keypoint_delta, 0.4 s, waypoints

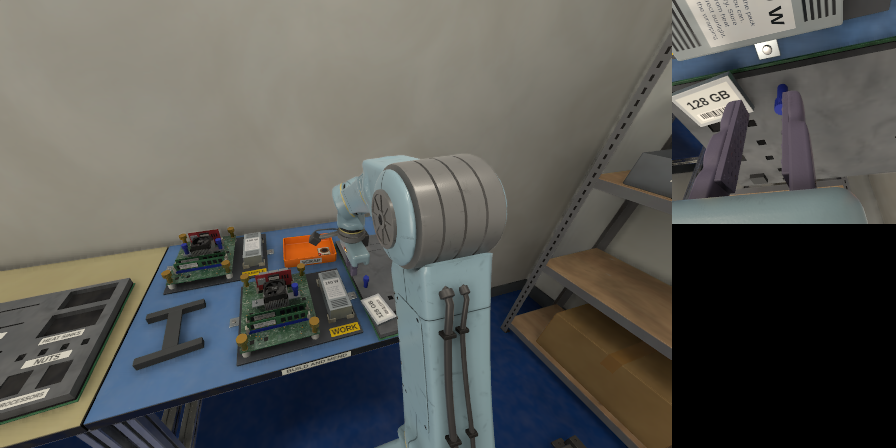R 38 438 501, 0 100 0, -27 0 96, 26. Camera 528, 0 53 85, 100 0 0

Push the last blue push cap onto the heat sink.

R544524513500501500500501500
